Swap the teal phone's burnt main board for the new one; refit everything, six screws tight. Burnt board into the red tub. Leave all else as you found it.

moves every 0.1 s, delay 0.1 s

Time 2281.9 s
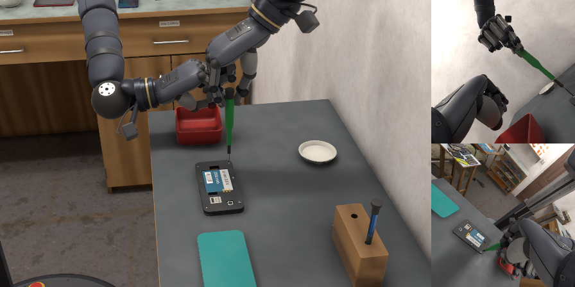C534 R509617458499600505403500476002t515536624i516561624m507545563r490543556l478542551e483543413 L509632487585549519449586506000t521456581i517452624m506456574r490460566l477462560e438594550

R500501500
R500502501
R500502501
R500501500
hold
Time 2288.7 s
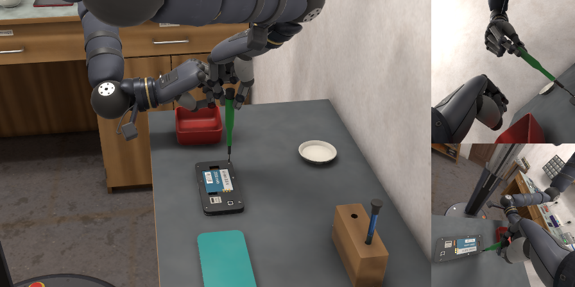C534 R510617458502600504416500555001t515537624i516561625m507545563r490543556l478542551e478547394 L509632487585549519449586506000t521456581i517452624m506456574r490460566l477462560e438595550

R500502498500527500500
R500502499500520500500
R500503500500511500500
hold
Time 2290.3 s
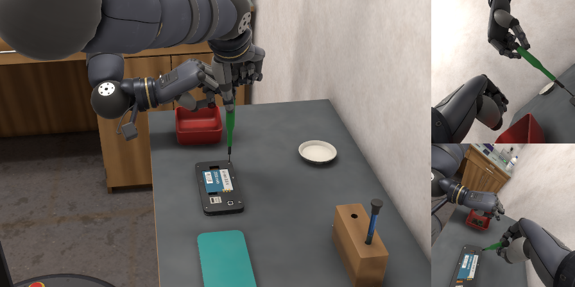C534 R509617457505600498525500597001t516537624i516561625m507545563r490543556l478542551e465544369 L509632487585549519449586506000t521456581i517452624m506456574r490460566l477462560e438594550

R499503499500528500500
R499503499500521500500
R500503499500512500500
hold
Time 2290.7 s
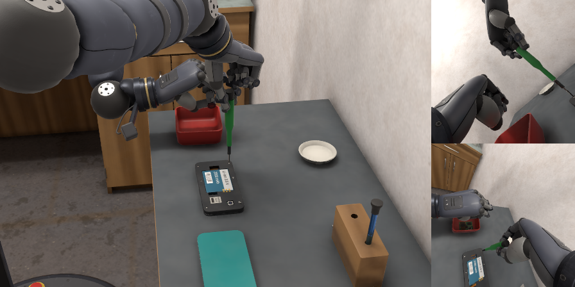C534 R509617457504600497562500578001t516537624i516561625m507545563r490543556l478542551e460552368 L509632487585549519449586506000t521456581i517452624m506456574r490460566l477462560e438594550

hold
hold
R499503500499507500500
R499503500499515500500
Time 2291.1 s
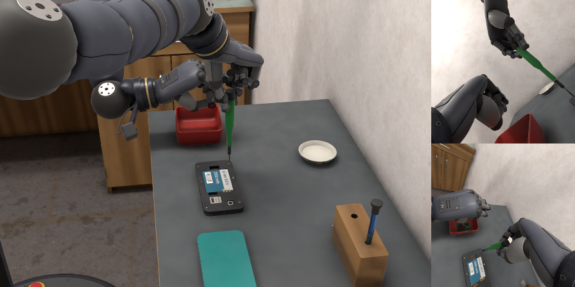C534 R509617457504600498563499577001t516537624i516561625m507545563r490543556l478542551e459552368 L509632487585549519449586506000t521456581i517452624m506456574r490460566l477462560e438594550

R499503500500524500500
R499503500500531500500
R499503500500534500500
R499503501500534500500e500522521
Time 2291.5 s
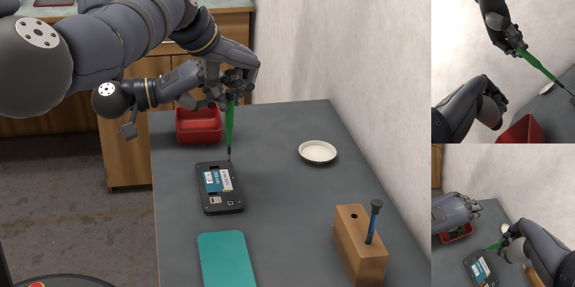C534 R509617457503600496585499553001t516537624i516561625m507545563r490543556l478542551e457560371 L509632487585549519449586506000t521456581i517452624m506456574r490460566l477462560e438594550

R500503501499534501500
R500503501499534501500
R499503500499535500500t504519492
R499503500499534500500
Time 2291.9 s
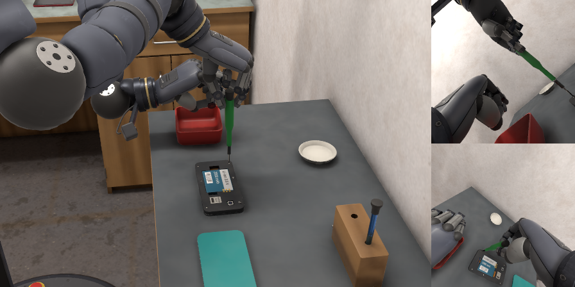C534 R508617458500600496600500501001t516537624i516561625m507545563r490543556l478542551e457571384 L509632487585549519449586506000t521456581i517452624m506456574r490460566l477462560e438594550

R499503500500527500500e502512527
R499502500500520500500
R499502500499511501500
R500503500499504501500
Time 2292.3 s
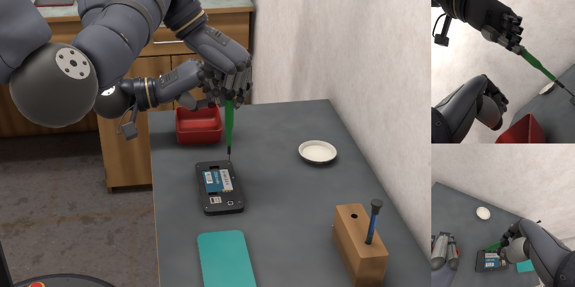C534 R508617458499600496595499467001t517537624i516562625m507545563r490543556l478542551e458574391 L509632487585549519449586506000t521456581i517452624m506456574r490460566l477462560e438594550

R500502499
hold
Rt501518493
R500501500
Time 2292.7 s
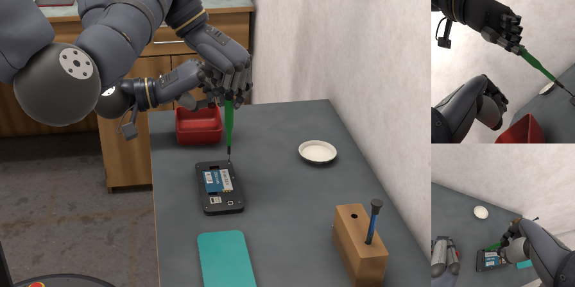C534 R508617458499600495593500464001t517537624i516562625m507545563r490543556l478542551e458575393 L509632487585549519449586506000t521456581i517452624m506456574r490460566l477462560e438594550

R500499500
R500497500
R500496500500498500500
R500497500500489500500
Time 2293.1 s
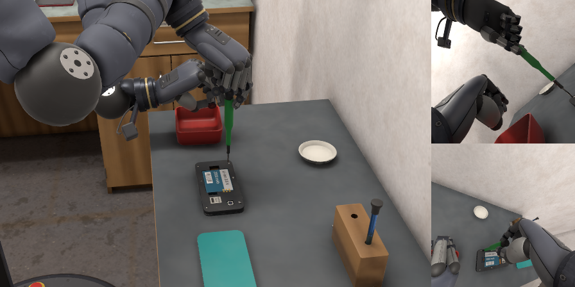C534 R508617458498600495593500464001t517537624i516562625m507545563r490543556l478542551e458575393 L509632487585549519449586506000t521456581i517452624m506456574r490460566l477462560e438594550

R500499500499476500500
R500500499499461500500e499480464
R500500498500450500500
R500500497501445500500e498466455
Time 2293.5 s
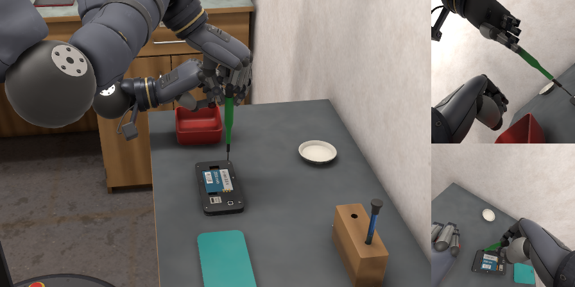C534 R508616458500600494600500497001t517537624i516562625m507545563r490543556l478542551e458570384 L509632487585549519449586506000t521456581i517452624m506456574r490460566l477462560e438594550

R500500498501444500500
R500499499501450500500
R501499500501456500500e513460486
R501499500501460500500
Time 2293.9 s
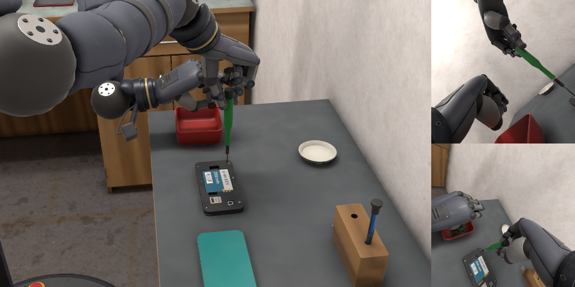C534 R508617457505600496567500574001t517537624i516562625m507545563r490543556l478542551e460551368 L509632487585549519449586506000t521456581i517452624m506456574r490460566l477462560e438594550

R503498500501464500500
R502499499501467501500
R502499499500468501500
R502500500500465500500e508504512
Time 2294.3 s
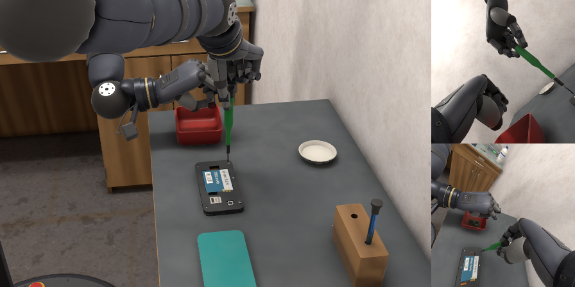C534 R509616457506600499527500596001t517537624i516562625m507545563r490543556l478542551e465542368 L509632487585549519449586506000t521456581i517452624m506456574r490460566l477462560e438594550

R501500501500462500500e504521517
R500500502501459500500
R500500501501453500500
R501499501500447500500t500518493
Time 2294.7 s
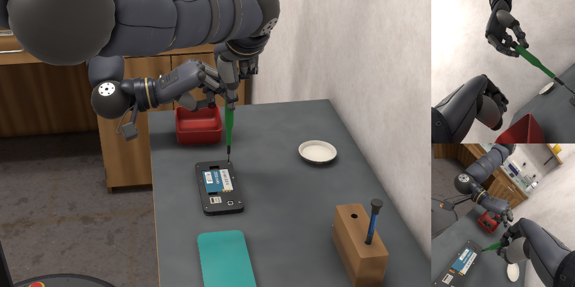C534 R509616457505600502473500596001t517537624i516562625m507545563r490543556l478542551e468547376 L509632487585549519449586506000t521456581i517452624m506456574r490460566l477462560e438594550

R501499502500444500500
R501500502500444500500e524493554
R501500502499444500500
R501499501499444499500e517486552
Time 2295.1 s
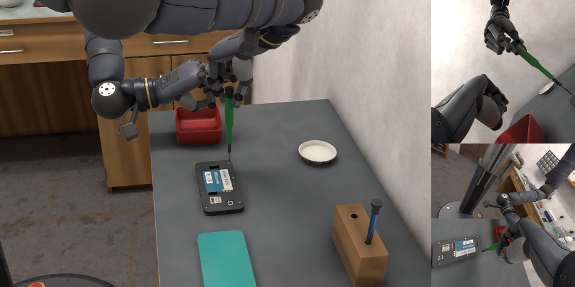C534 R510616458501600507408498538001t516537624i516562625m507545563r490543556l478542551e480546401 L509632487585549519449586506000t521456581i517452624m506456574r490460566l477462560e438594550

R500500500499453499500
R501500499499466499500
R500500500499481500500
R500501499
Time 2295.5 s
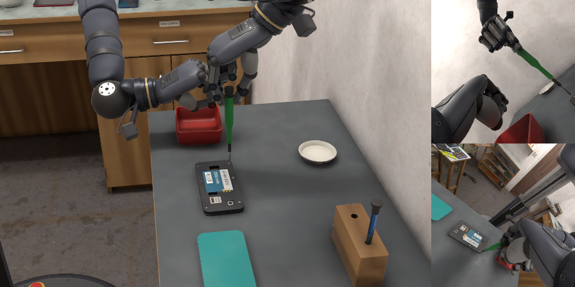C534 R509616459498600507402499482001t516537624i516562625m507545563r490543556l478542551e483544411 L509632487585549519449586506000t521456581i517452624m506456574r490460566l477462560e438595550

R500502499499499499500
hold
hold
hold
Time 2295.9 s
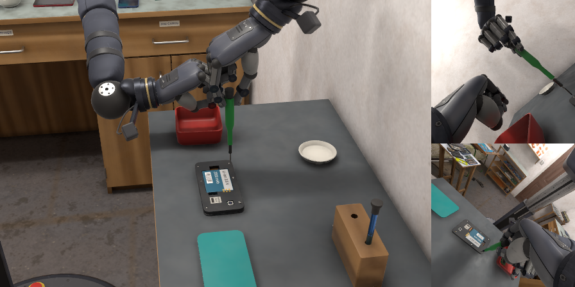C534 R510617458498600505403499476001t516537624i516562625m507545563r490543556l478542551e483543413 L509632487585549519449586506000t521456581i517452624m506456574r490460566l477462560e438595550

R500500500500500501500
R500499500500500502500
hold
R501500500
